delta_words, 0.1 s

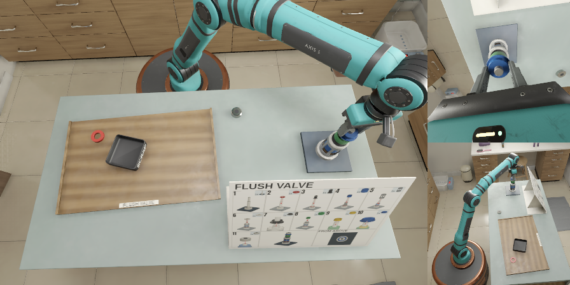R 367 623 277, 0 100 1, -99 0 -14, 43. Base. Camera 1688, -3 93 37, 100 3 0

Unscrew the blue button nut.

R left 1 away 1 ccw 21 close 11 B500500500
